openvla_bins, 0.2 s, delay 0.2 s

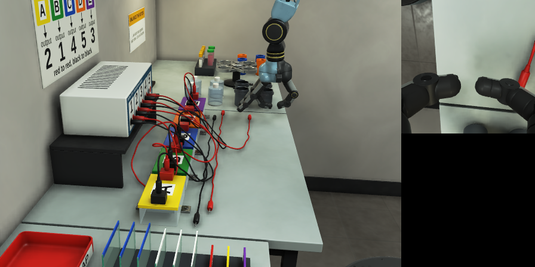R 265 -94 1486, 6 90 43, -99 2 10, 16, tips 0 -21 158, 30 122 159, 0 18 160, -30 117 163. Base. Camera 550, 2 -92 -39

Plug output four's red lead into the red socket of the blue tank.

110 127 134 134 138 143 26 128 128 128 128 128 128 128 128 128 128 128 128 128 128 128
